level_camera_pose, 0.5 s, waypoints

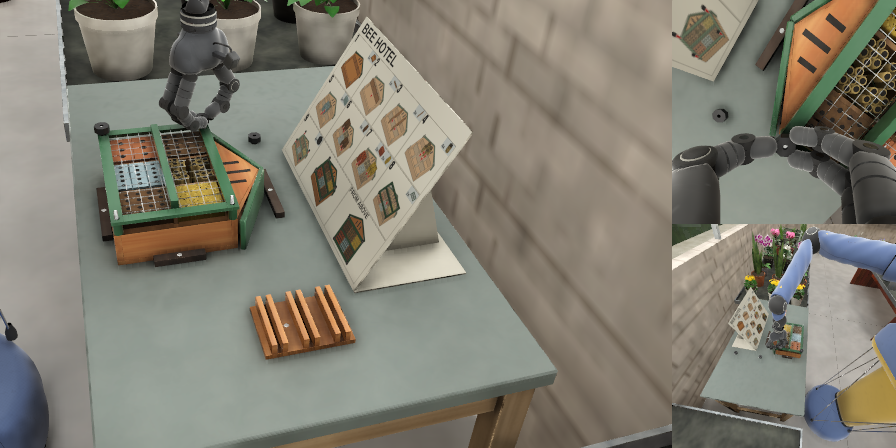R -194 662 1177, 0 100 0, -65 0 -76, 12, tips 0 -20 158, 15 16 160, -15 15 160. Base. Camera 754, 4 60 80, 100 -7 0
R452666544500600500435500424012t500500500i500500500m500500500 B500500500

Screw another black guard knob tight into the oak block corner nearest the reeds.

R451666544501600501400501509000t500511495i500491496m500491495
